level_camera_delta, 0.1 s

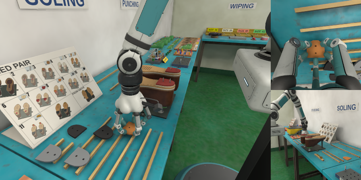R -18 378 416, 0 100 0, -99 0 -10, 49, tips 0 -32 145, 32 -10 146, 20 26 146, -20 26 146, -32 -11 147. Base. Camera 1209, 0 48 88, 100 1 0

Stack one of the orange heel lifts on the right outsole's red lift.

R500497500500500500485t500500501i494502498m496497499r503496498l507503498 B500500500
